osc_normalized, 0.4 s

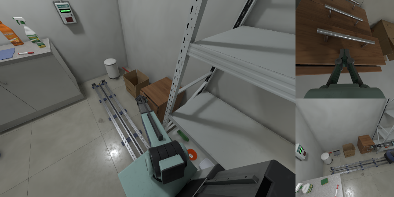R 660 -331 423, 24 -56 -79, 92 39 0, 0. Base. Camera 19 124 1350, 54 -39 -74, -59 -81 0

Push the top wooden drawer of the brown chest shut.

[0.000, -0.073, -0.001, 0.000, 0.000, 0.000, 1.00, 0.000, 0.000, 0.000]
